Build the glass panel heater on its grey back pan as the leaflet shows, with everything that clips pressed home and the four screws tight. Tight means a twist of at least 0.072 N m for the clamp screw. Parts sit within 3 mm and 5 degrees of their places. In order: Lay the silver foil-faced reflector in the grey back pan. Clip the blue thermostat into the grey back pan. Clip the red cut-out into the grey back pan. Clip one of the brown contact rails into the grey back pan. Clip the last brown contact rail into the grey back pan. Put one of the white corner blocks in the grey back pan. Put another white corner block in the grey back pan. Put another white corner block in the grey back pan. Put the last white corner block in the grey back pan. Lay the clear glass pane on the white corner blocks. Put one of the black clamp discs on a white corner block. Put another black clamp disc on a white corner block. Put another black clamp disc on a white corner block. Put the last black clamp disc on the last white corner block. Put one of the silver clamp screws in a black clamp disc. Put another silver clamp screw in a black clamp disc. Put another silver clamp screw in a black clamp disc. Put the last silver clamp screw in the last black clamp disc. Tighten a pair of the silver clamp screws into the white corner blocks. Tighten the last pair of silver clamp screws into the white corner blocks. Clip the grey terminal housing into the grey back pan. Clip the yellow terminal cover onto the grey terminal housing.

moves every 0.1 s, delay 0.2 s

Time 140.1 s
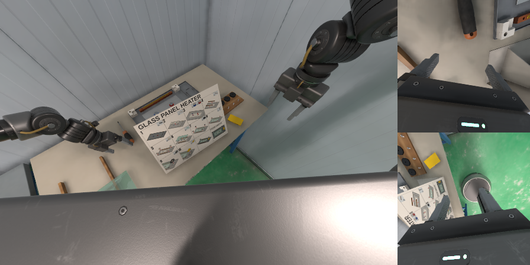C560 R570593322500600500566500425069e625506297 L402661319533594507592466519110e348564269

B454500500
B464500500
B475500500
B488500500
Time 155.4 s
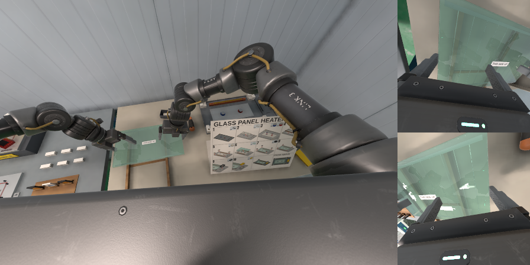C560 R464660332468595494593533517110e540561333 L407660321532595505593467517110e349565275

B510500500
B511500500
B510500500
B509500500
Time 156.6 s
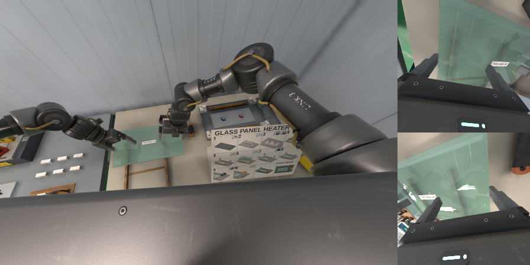C561 R464660332468595494593533517110e540561333 L407660321532595505593467517110e349565275

B503500500
B504500500
B505500500
B506500500
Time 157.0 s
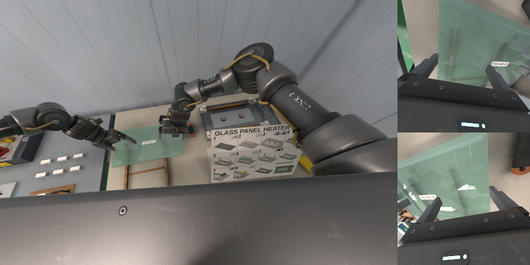C560 R464660332468595494593533517110e539561333 L407660321532595505593467517110e349565276

B508500500
B509500500
B509500500
B510500500
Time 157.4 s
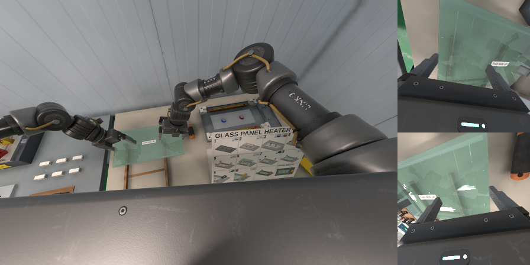C560 R464660332468595494593533517110e540561333 L407660321532595505593467517110e349565276

B510500499
B511500499
B511500499
B511500500
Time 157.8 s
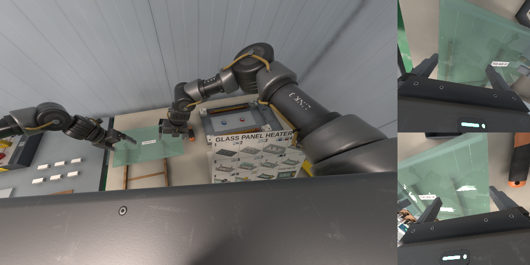C560 R464660332468595494593533517110e540561333 L407660321532595505593467517110e349565275

B511500500
B511500500
B510500500
B509500500
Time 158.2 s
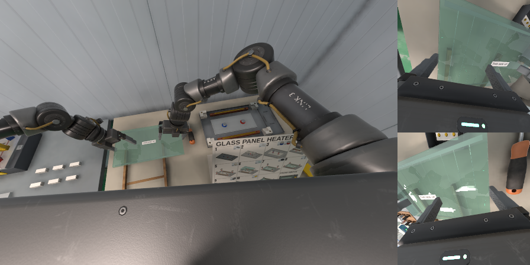C560 R464660332468595494593533517110e540561333 L407660321532595505593467517110e349565276

B508500500
B508500499
B507500499
B506500500
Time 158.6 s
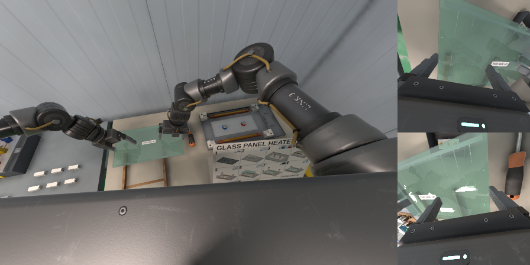C560 R464660332468595494593533517110e540561333 L407660321532595505593467517110e349565275

B504500500
hold
hold
B501500500
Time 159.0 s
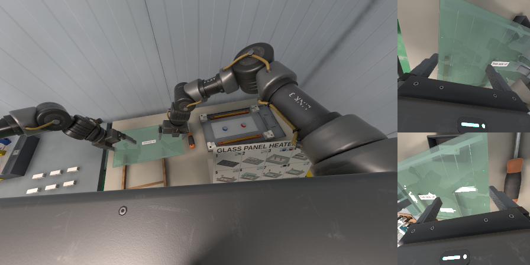C561 R464660332468595494593533517110e540561333 L407660321532595505593467517110e349565275

B502500500
B504500500
B506500500
B508500500
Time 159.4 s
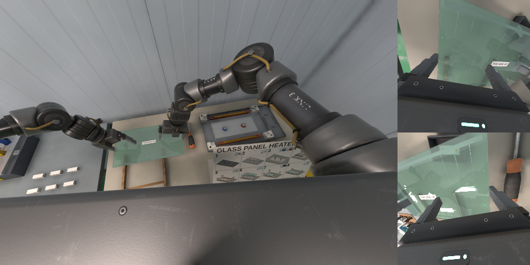C560 R464660332468595494593533517110e539561333 L407660321532595505593467517110e349565276

B508500500
B509500500
B510500500
B511500499
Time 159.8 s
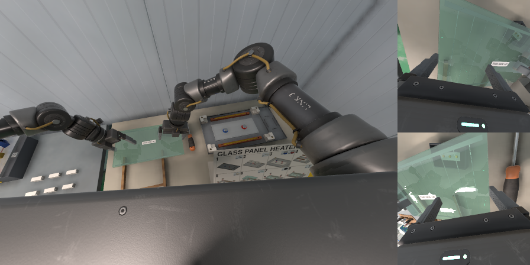C560 R464660332468595494593533517110e540561333 L407660321532595505593467517110e349565275

B510500499
B510500499
B510500500
B509500500
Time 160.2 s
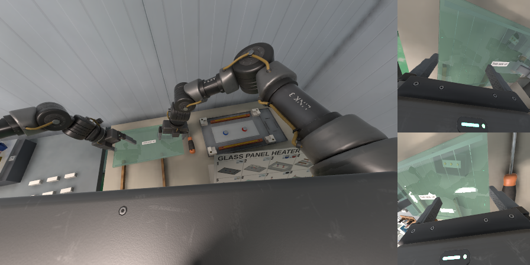C561 R464660332468595494593533517110e540561333 L407660321532595505593467517110e349565275

B507500500
B506500500
B505500500
hold
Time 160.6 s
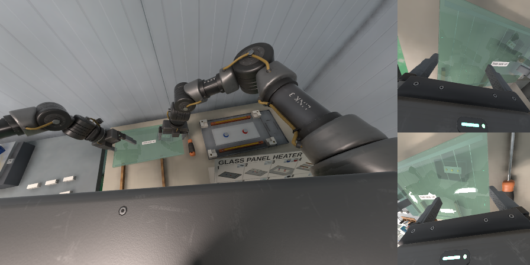C561 R464660332468595494593533517110e540561333 L407660321532595505593467517110e349565275

hold
hold
R495494497 L508495501
R496494497 L509495502
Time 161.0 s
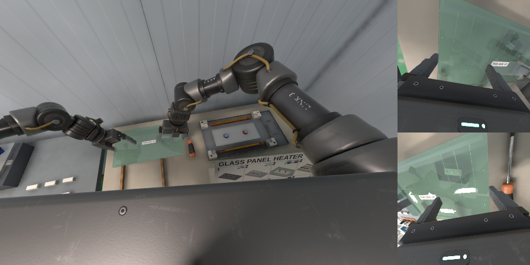C560 R464660332468595494593533517110e540561333 L407660321532595505593467517110e349565275

R500494499 L513495503
R504494500 L517495504
R511495501 L524495505
R516495501 L529495505
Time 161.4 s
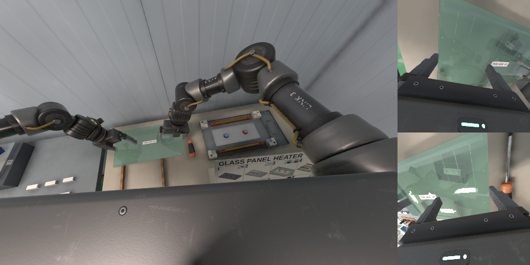C560 R466660332468594494593533517110e542561334 L409660321532594505593467517110e350565277

R523495503 L535495506
R528494504 L541495507
R534495505 L547495509
R538495506 L551495510
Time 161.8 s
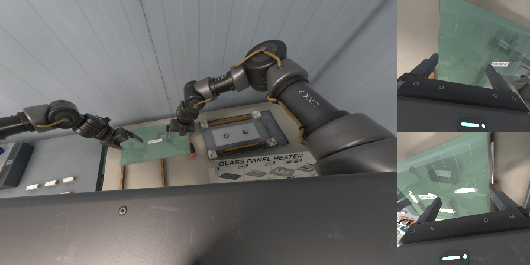C560 R476660334468594494593533517110e551560336 L419660323532594505593467517110e354567283

R541495507e542492503 L554495511
R544495508e541491502 L557495511
R544495508500499502500 L557495510501500498500e533506537
R545495507 L558495510
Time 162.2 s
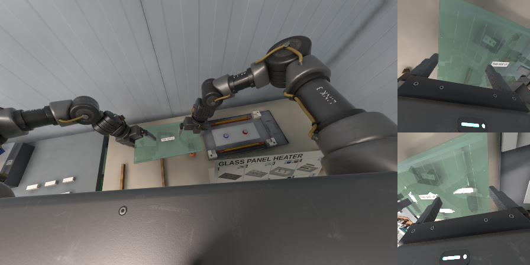C560 R493660337468594494593533517110e566558337 L435660326532595505593467518110e363571295

R544494507 L557494510
R544495508 L557495511
R544495508 L558495510
R544495508 L557495511
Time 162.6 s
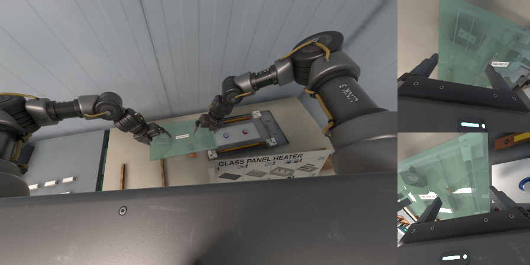C560 R512660340468594494593533518110e583555335 L454660329532594505593467518110e377574308

R544495508e544502487 L558494510
R544495508e543501485 L557494510
R545496508500499502500e539499485 L558494510
R544495508e538500483 L558494511
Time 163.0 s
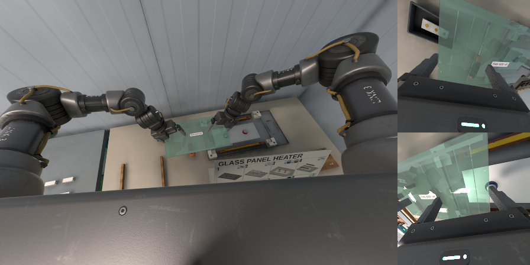C561 R531659344468594494593533517110e599555330 L473660332532595505593467518110e393576317

R544495508e537503482 L557495510
R543495508 L557494510501499498500e552498516
R544495508 L558494510
R544495508 L557494510
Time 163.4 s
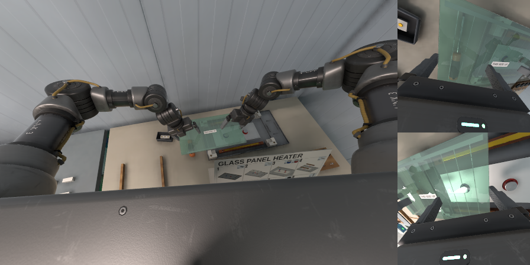C561 R550659347467594494593533518110e613555323 L492660336532595506593467518110e412577324

R542496508e525502483 L556494509
R540496508e522502484 L553494509
R536495507e518500487 L549494508
R531495506e514499489 L545494507
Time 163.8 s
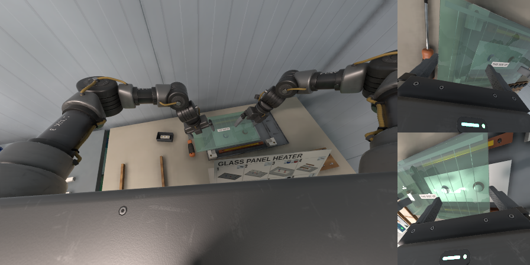C560 R568660351467594493593533518110e622556316 L511660339532595506593467518110e430578326

R525496505 L538495506
R518498504 L532496504
R511500502 L524499503
R504500501500499501500 L518499502
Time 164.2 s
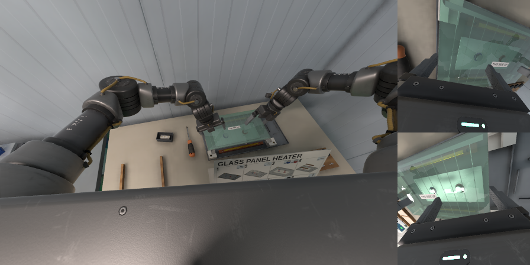C560 R581660353467594493593534518110e626556313 L523661342532595506593467518110e443578326

R498500500e501506498 L512499501
R495499500e501508498 L508498500
hold
hold
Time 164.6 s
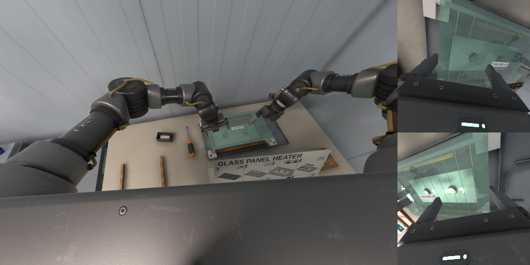C561 R584662353468594493593533518110e627558312 L527662342532595506593467518110e447579325

L506494499
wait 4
R492496497501499502500 L506494498
R492497495501498502500 L506496495501499499500
R492501493 L506500493
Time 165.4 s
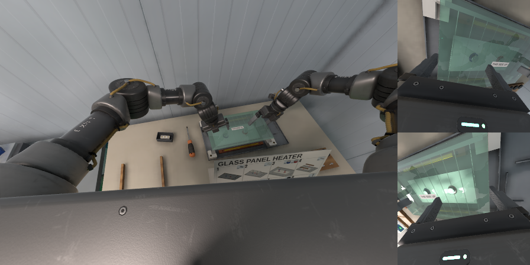C561 R584662354468594493593533518110e627559312 L527663342532594506593467518110e447579325

R492505493501498502500 L506503493
R492507494 L506505495
R492505497 L506504498501500498500
R492503499 L506503500
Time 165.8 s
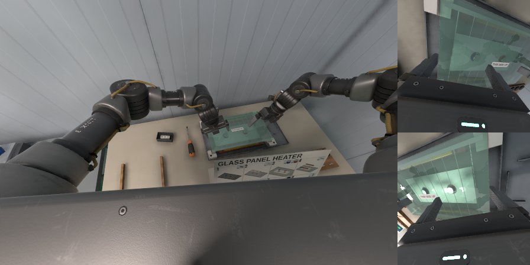C560 R584665352467594494592533519110e628560311 L527665340531595507593468519110e447581324

R492502499 L506501500
R492501499 L506499499
R492499499 L506498499
hold
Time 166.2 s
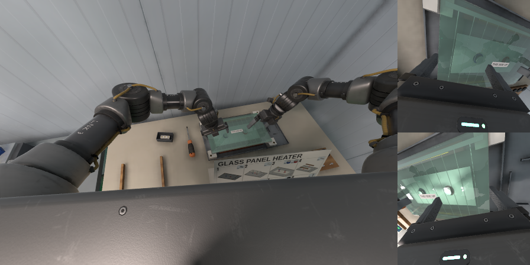C561 R584668351467594494592533519110e627562311 L527668340531595507593468519110e448583324

hold
hold
R493496499 L506495500
R493497499 L506496500
R493499499 L506497500
